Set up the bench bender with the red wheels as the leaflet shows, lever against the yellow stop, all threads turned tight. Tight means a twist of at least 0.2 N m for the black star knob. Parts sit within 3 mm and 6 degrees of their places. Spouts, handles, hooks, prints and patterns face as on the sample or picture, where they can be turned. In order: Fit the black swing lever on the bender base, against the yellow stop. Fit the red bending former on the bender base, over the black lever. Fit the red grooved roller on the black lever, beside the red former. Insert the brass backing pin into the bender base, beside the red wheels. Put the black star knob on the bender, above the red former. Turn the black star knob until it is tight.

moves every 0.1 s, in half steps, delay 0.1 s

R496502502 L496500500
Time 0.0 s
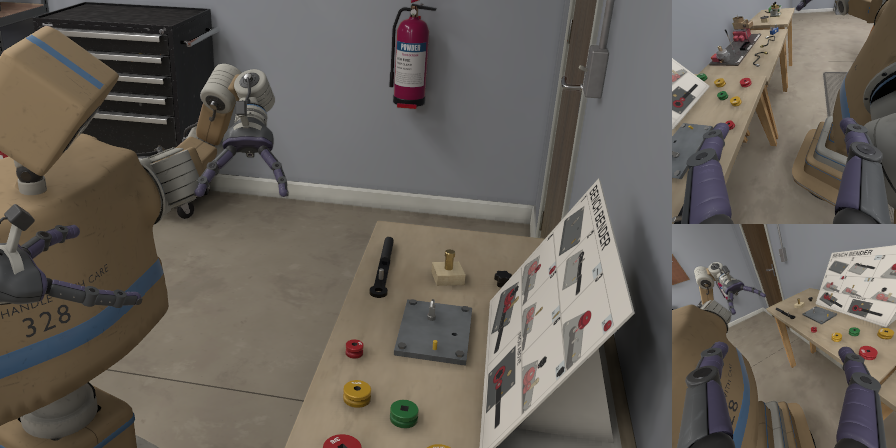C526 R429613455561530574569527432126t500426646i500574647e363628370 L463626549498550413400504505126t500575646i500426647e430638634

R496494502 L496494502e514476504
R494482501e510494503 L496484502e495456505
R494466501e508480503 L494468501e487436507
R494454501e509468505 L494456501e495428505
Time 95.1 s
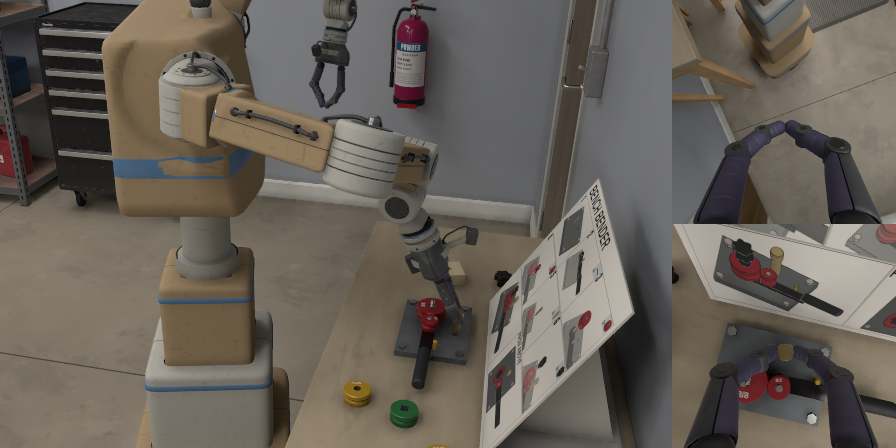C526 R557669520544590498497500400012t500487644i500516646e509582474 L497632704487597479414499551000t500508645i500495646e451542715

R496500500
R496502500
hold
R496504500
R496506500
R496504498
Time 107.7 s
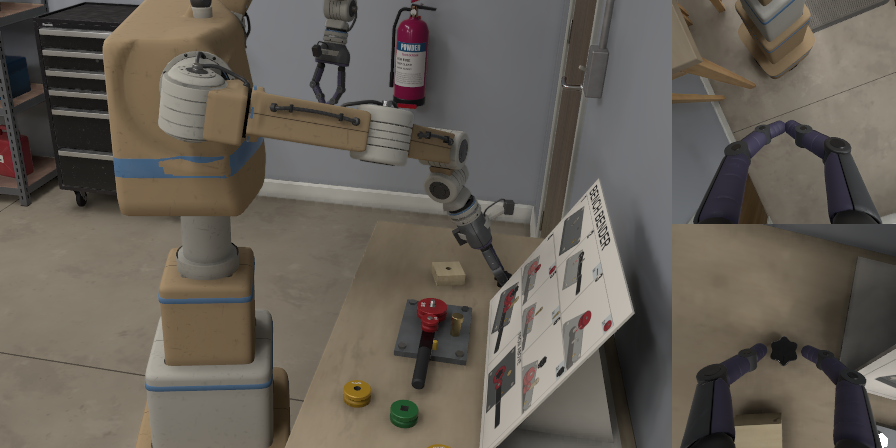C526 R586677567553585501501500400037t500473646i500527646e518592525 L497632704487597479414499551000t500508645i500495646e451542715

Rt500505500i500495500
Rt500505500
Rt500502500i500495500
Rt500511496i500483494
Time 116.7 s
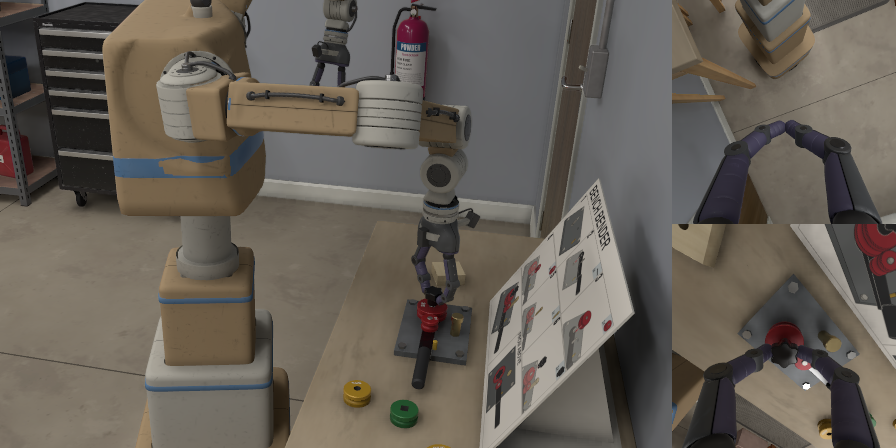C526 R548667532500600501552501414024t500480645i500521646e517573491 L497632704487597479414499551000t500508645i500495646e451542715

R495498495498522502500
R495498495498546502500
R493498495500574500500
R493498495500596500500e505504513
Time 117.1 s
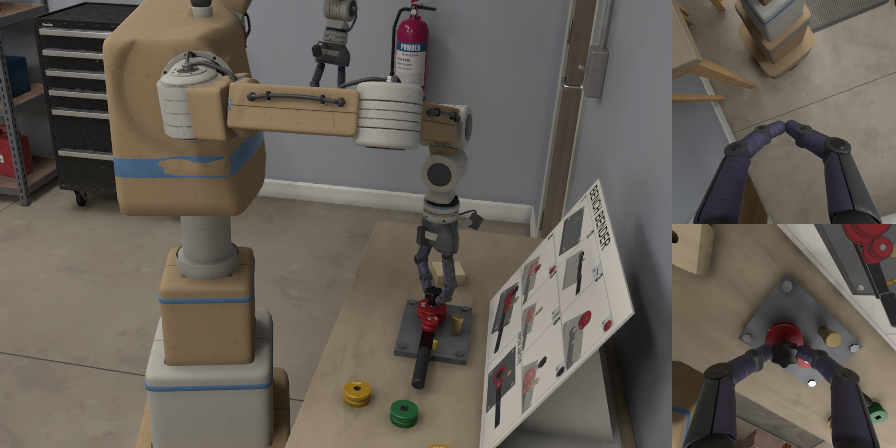C526 R548667532500600500537500407024t500480645i500521646e517574492 L497632704487597479414499551000t500508645i500495646e451542715

R492498497500604500500e506498517
R492498497500606502500e506502517
R492498497500602502500e506506517
R492498497500604500500t500521491i500469486e506502519 Le527496491
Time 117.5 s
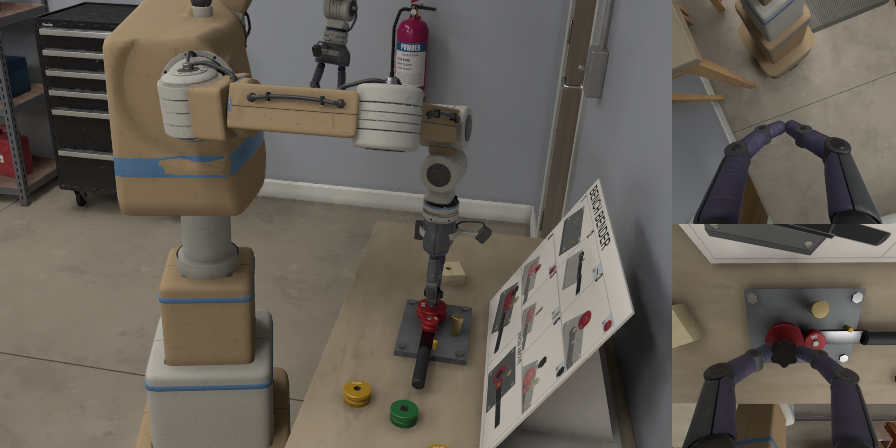C526 R548667532500600501464501407024t500480645i500521646e517574491 L497632704487597479414499551000t500508645i500495646e451542715

R492498497500606500500e502508514
R492498497500604502500e506504517
R492498499500606502500e508506517
R492498499500602500500t500520492i500471487e506504519 Le529498491
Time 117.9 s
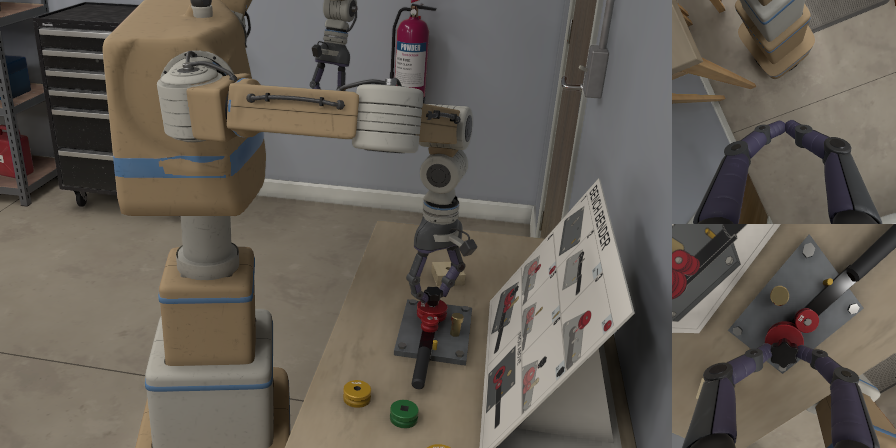C526 R548667531500600501409500459024t500479645i500520646e517574491 L497632704487597479414499551000t500508645i500495646e451543715

R492498499500606500500e506504515
R494498499500604502500e506508519
R494498499500604502500e508508517
R494498499500604502500i500472487e504504521
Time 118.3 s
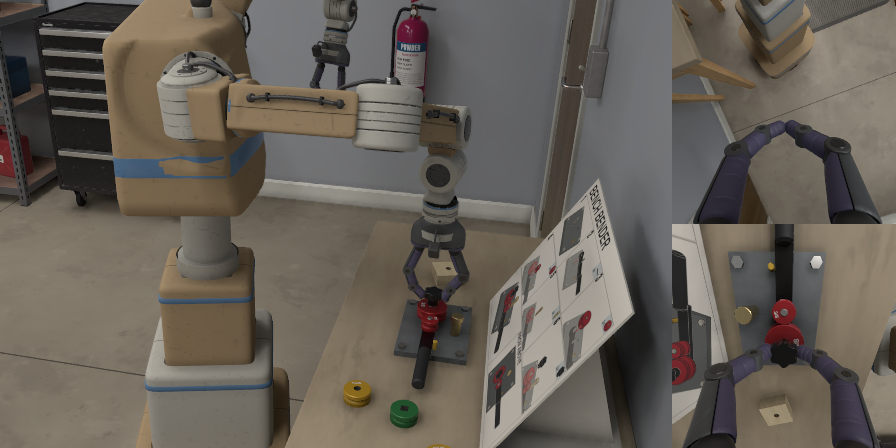C526 R548667531500600500406500535024t500479645i500520646e517574491 L497632704487597479414499551000t500508645i500495646e451543715

R494498499500602500500e506504517
R494498499500604500500e506504515
R494498499500606500500e506502517
R494498499500606502500
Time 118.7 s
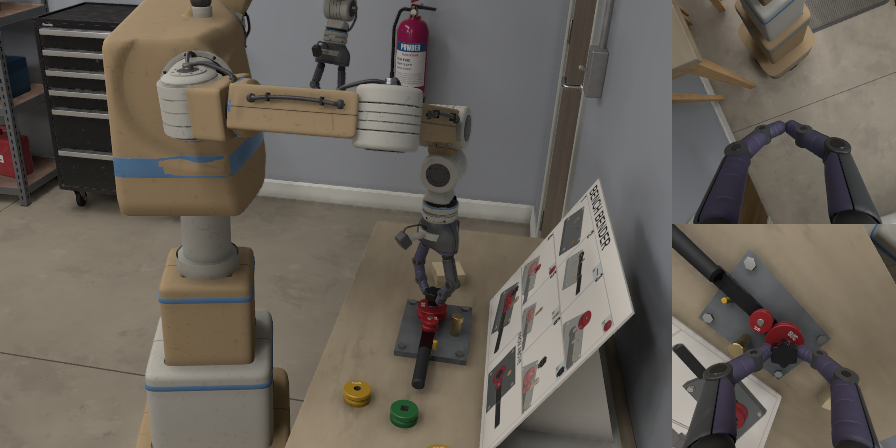C526 R548667531500600500458500591024t500479645i500521646e517574491 L497632704487597479414499551000t500508645i500495646e451543715

R494498497502604500500e504506515
R496498498502604500500 Le527494491
R496500498500604500500e506502517
R494498497500604500500
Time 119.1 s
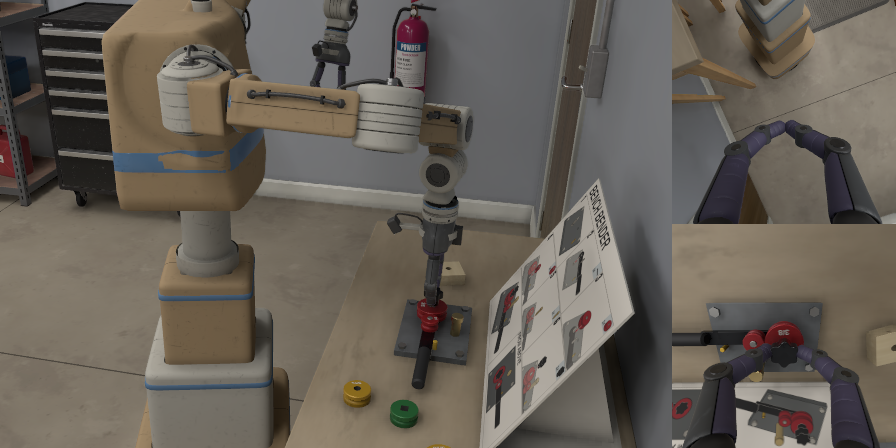C526 R548667532500600501535500594024t500480645i500521646e517575491 L497632704487597479414499551000t500508645i500495646e452542716

R496498498500604500500e506498517
R496498498500604502500
R494498497500604502500
R494498497500600500500t500515495i500478492
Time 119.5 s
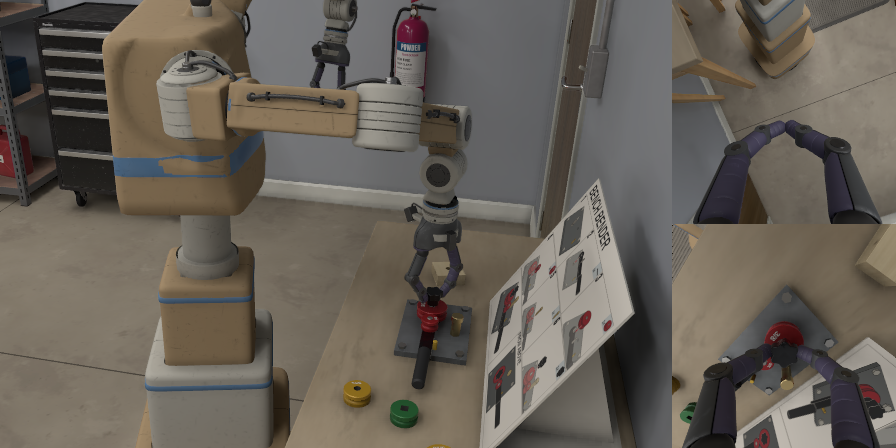C526 R548667532500600500591500542024t500480645i500521646e517574492 L497632704487597479414499551000t500508645i500495646e451542715

R495498495500578500500t500505499i500492498e505512513
R495498495500552500500t500499500i500501500
R494500497500526500500t500497500i500503500
R494500497500506500500t500495499i500504499
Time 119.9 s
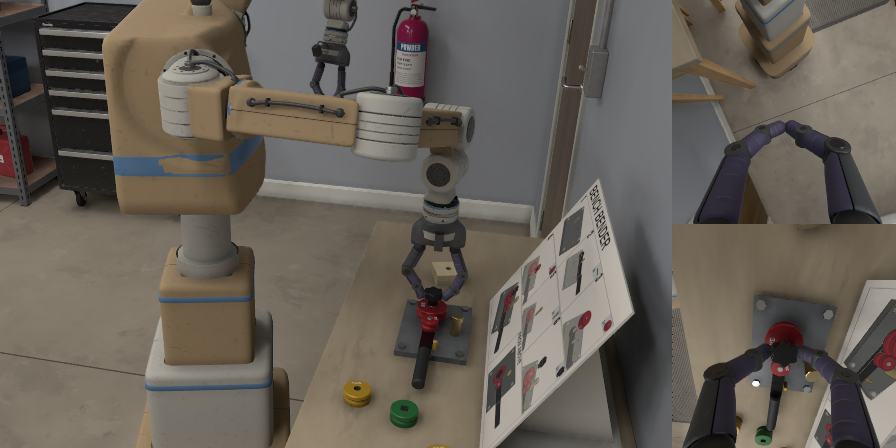C526 R548667532500600500599501485027t500478646i500522647e517577491 L497632704487597479414499551000t500508645i500495646e451542715

R495500495500480500500t500494500i500505500
R494498497500454500500
R494498497500426498500
R494500499500406498500
